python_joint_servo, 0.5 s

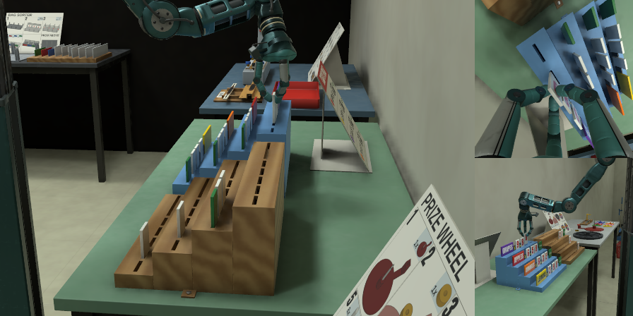R joints -4 31 75 -40 -98 -105, 559 -39 222, 0 1 -100, -18 98 1, 9, tips 0 -13 152, 10 6 151, -11 6 152. Torso joints 844. Base. Camera 143 -1437 519, 21 93 -30, 97 -22 -1
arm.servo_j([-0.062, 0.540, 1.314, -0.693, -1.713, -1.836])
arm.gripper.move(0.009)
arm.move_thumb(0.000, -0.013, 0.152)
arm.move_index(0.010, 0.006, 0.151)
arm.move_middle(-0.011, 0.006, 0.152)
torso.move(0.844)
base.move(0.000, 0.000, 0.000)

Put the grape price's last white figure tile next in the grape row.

arm.servo_j([-0.052, 0.554, 1.262, -0.671, -1.694, -1.826])
arm.gripper.move(0.000)
arm.move_thumb(0.000, -0.010, 0.150)
arm.move_index(0.003, 0.001, 0.148)
arm.move_middle(-0.006, 0.004, 0.150)
